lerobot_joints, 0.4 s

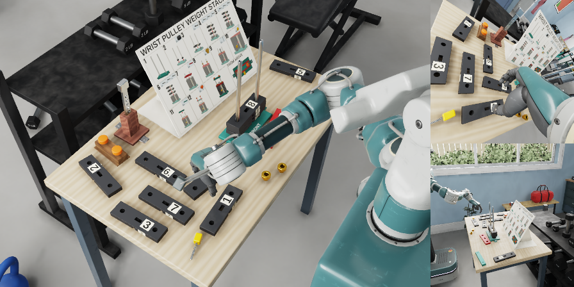R joints 61 48 -87 116 28 -94 99, 495 -173 125, -3 -9 -100, 87 -49 2, 56, tips 15 11 124, 24 82 125, 6 82 126, -10 40 66, -21 39 60. Torso joints 727. Base. Camera 52 427 1108, 38 -55 -75, -82 -57 0
{"j1.pos": 61.3, "j2.pos": 47.8, "j3.pos": -87.1, "j4.pos": 116.2, "j5.pos": 27.6, "j6.pos": -93.8, "j7.pos": 98.6, "grip.pos": 58, "thumb_x.pos": 14.7, "thumb_y.pos": 11.4, "thumb_z.pos": 124.4, "index_x.pos": 23.6, "index_y.pos": 82.5, "index_z.pos": 125.5, "middle_x.pos": 5.8, "middle_y.pos": 82.5, "middle_z.pos": 125.7, "ring_x.pos": -10.1, "ring_y.pos": 40.2, "ring_z.pos": 65.8, "little_x.pos": -21.3, "little_y.pos": 39.0, "little_z.pos": 59.8, "t1.pos": 726.9, "forward.pos": 0.0, "left.pos": 0.0, "turn_left.pos": 0.0}

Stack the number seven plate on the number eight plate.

{"j1.pos": 63.1, "j2.pos": 47.5, "j3.pos": -83.6, "j4.pos": 106.1, "j5.pos": 33.2, "j6.pos": -97.9, "j7.pos": 104.3, "grip.pos": 58, "thumb_x.pos": 14.5, "thumb_y.pos": 11.6, "thumb_z.pos": 124.4, "index_x.pos": 23.6, "index_y.pos": 82.6, "index_z.pos": 125.0, "middle_x.pos": 5.8, "middle_y.pos": 82.9, "middle_z.pos": 125.7, "ring_x.pos": -10.1, "ring_y.pos": 40.2, "ring_z.pos": 65.2, "little_x.pos": -21.0, "little_y.pos": 39.0, "little_z.pos": 59.8, "t1.pos": 726.1, "forward.pos": 0.0, "left.pos": 0.0, "turn_left.pos": 0.0}
